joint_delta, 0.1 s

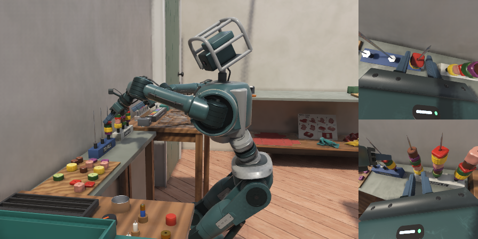R joints 102 80 -99 120 -111 35 28, 528 -281 950, 79 35 -50, 41 -91 -1, 16. L joints 107 -6 -107 69 -111 68 83, 610 -92 922, 69 -1 -72, 0 -100 1, 41. Torso joints 260. Base. Camera -26 1418 1264, 17 -96 -21, -99 -17 0

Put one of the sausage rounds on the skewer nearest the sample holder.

L503502501510499504507506 B500500500
